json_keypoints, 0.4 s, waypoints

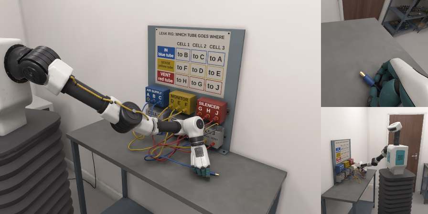R 245 -741 -2, 20 -24 -95, -97 -16 -16, 4, tips 17 32 106, 18 59 108, 7 43 75, -10 40 66, -21 39 60. Base. Camera -641 -739 636, 91 22 -36, 24 -97 1
{"arm": {"points": [220.8, -711.2, 111.6, 256.8, -738.6, -0.2, 233.3, -742.6, -4.1], "thumb": [17.3, 31.9, 106.4], "index": [18.3, 58.9, 107.6], "middle": [6.5, 43.1, 74.7], "ring": [-10.2, 40.3, 66.1], "little": [-21.1, 39.3, 59.8]}, "base": [0.0, 0.0, 0.000]}

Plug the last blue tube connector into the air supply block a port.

{"arm": {"points": [221.0, -710.7, 107.9, 255.9, -738.0, -4.1, 236.5, -741.2, -7.5], "thumb": [18.4, 42.4, 102.1], "index": [19.5, 51.0, 103.2], "middle": [6.5, 43.2, 69.5], "ring": [-10.2, 40.3, 61.4], "little": [-20.4, 39.9, 55.6]}, "base": [0.0, -0.2, 0.000]}
